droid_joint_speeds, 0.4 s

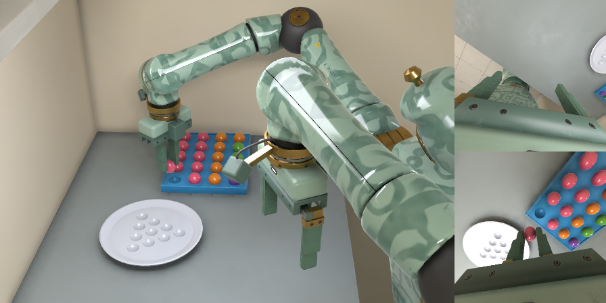R joints 17 119 -17 92 145 -86 80, 437 -579 89, -1 -1 -100, -88 -47 1, 24. L joints 149 0 -86 83 -92 121 -135, 406 -66 282, 0 0 -100, 0 -100 0, 110. Torso joints 152. Base. Camera 704 502 813, -30 -79 -53, -93 36 -1

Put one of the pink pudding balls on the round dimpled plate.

[-0.61, 0.42, 0.54, 0.22, 0.18, 0.37, 0.77, 0.79, 0.00, 0.00, 0.00, 0.00, 0.00, 0.00, 0.00, 0.00, 0.000, 0.000, 0.000, 0.000]
